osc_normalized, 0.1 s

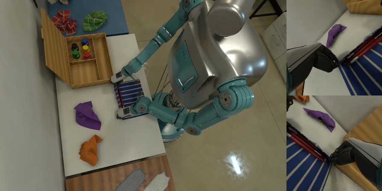R 423 -139 41, 1 0 -100, 100 0 1, 0, tips 13 42 125, 22 43 123, 5 49 125. L 423 76 42, 0 1 -100, -100 -1 0, 0, tips 16 -44 122, 21 -55 124, 4 -52 123. Base. Camera 531 404 1275, -20 -33 -92, -96 23 12

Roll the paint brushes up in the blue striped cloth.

[-0.024, 0.000, -0.004, 0.000, 0.000, 0.000, 1.00, 0.000, 0.000, 0.000, 0.000, 0.000, 0.000, 0.000, 0.000, 0.000, -0.022, 0.000, -0.008, 0.000, 0.000, 0.000, 1.00, 0.000, 0.000, 0.000, 0.000, 0.000, 0.000, 0.000, 0.000, 0.000, 0.000, 0.000, 0.000]
